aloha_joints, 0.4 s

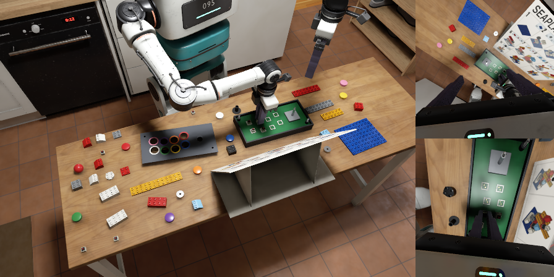R joints 69 2 -84 82 -112 92 5, 422 55 49, 0 0 -100, 96 -29 0, 13. L joints 133 33 -122 89 -55 87 -106, 481 199 323, 0 0 -100, 50 -87 0, 128. Torso joints 388. Base. Camera 928 -543 1046, -46 31 -83, 57 82 -1
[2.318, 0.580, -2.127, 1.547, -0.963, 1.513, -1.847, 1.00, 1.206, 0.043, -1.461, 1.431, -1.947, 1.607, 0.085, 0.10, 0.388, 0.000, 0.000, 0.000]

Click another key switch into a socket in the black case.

[2.315, 0.579, -2.128, 1.542, -0.963, 1.513, -1.850, 1.00, 1.195, 0.040, -1.471, 1.415, -1.956, 1.590, 0.076, 0.00, 0.388, 0.000, 0.000, 0.000]
